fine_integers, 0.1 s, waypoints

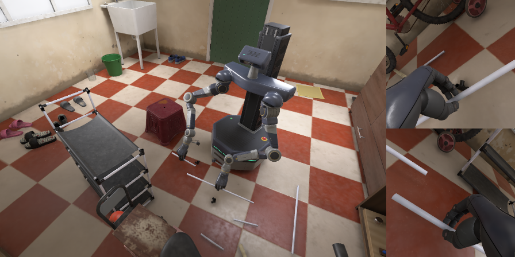R 507 -186 106, 3 1 -100, 97 24 3, 7, tips 15 33 124, 23 56 125, 7 56 125, -10 42 56, -22 41 51. L 478 196 110, 3 1 -100, -92 -39 -3, 7, tips 14 -33 125, 24 -55 125, 6 -55 125, -10 -42 56, -22 -41 51. Base. Camera 1133 645 1392, -49 -56 -67, -76 65 1
50704,-18577,10612,19227,24608,370,739,1471,3328,12437,2346,5554,12532,668,5580,12487,-1041,4198,5604,-2185,4138,5075,47827,19589,10975,-25981,17222,-221,718,1433,-3289,12466,2405,-5490,12548,648,-5523,12519,-1049,-4220,5621,-2188,-4149,5130,0,0,0

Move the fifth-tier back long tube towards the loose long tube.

50639,-18650,10675,19175,24691,372,0,1587,4389,12147,2245,5137,12422,629,5160,12297,-1063,4220,5581,-2143,4137,5067,47839,19581,10954,-26027,17208,-300,0,1563,-4442,12143,2269,-4964,12381,629,-5066,12309,-978,-4175,5667,-2129,-4107,5154,4,0,100
